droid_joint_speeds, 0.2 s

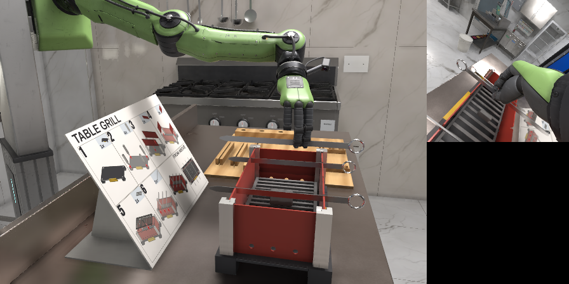R joints 36 60 29 -82 87, 286 -800 1084, -9 -10 -99, -66 -74 13, 0, tips 16 40 124, 23 54 125, 6 51 126, -10 40 63. Torso joints 876. Base. Camera -299 -1295 1318, 56 77 -30, 81 -59 -2

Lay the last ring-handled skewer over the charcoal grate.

[0.02, -0.01, -0.02, 0.01, 0.00, 1.00, 0.000, 0.000, 0.000, 0.000, 0.000, 0.000, 0.000, 0.000, 0.000, 0.000, 0.000, 0.000, 0.000, 0.000, 0.000, 0.00]
